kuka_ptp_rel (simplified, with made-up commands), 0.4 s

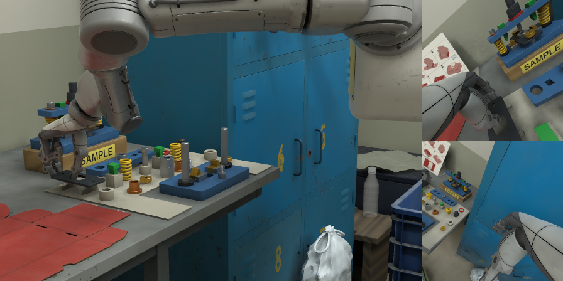R joints -30 74 70 131 -89 104 -141, 288 -456 312, -11 12 -99, 94 -31 -14, 104, tips 9 -10 133, 25 112 135, 7 113 135, -11 113 131. L joints 85 34 -109 93 33 -45 99, 717 2 36, 7 -2 -100, -96 26 -7, 31, tips 15 -26 134, 25 -73 135, 7 -73 135, -11 -47 60. Torso joints 705. Camera 89 1317 466, 22 -94 -25, -97 -23 -1

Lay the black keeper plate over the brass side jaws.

R: PTP_REL {A1 0.06, A2 0.24, A3 0.21, A4 -0.22, A5 0.23, A6 0.16, A7 0.03}
L: PTP_REL {A1 5.91, A2 2.55, A3 1.63, A4 11.96, A5 3.27, A6 -7.54, A7 2.05}
L: GRIP(15.6)
SET_torso({t1 -2.3})
